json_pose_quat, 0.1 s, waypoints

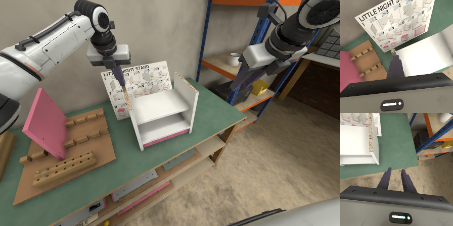R 457 -362 356, 47 -13 -87, -6 -99 12, 36. L 682 56 307, 36 -4 -93, -12 -99 0, 0. Base. Head -15 43. Camera 145 -21 585, 71 -19 -68, -26 -97 0
{"right": {"position": [0.457, -0.362, 0.356], "rotation": [0.066, 0.968, -0.014, 0.243], "gripper": 0.036}, "left": {"position": [0.682, 0.056, 0.307], "rotation": [0.011, 0.981, -0.060, 0.185], "gripper": 0.000}, "base": [0.000, 0.000, 0.000], "head": [-0.260, 0.757]}

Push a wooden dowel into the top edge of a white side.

{"right": {"position": [0.461, -0.363, 0.356], "rotation": [0.065, 0.967, -0.013, 0.245]}, "left": {"position": [0.677, 0.066, 0.315], "rotation": [0.015, 0.984, -0.060, 0.169], "gripper": 0.022}, "head": [-0.253, 0.758]}
